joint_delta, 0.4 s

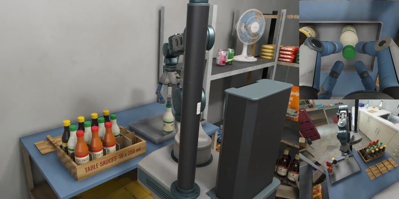R joints 40 -17 -18 131 0 67 -69, 399 -198 201, 0 0 -100, 70 72 0, 40, tips 0 -30 158, 29 0 157, 0 29 157, -29 0 157. Torso joints 589. Base. Camera -469 641 613, 73 -60 -32, -63 -78 1

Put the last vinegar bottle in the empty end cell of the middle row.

R499500526546500429501475t500514494i480500492m500480492r520500492 B500500500
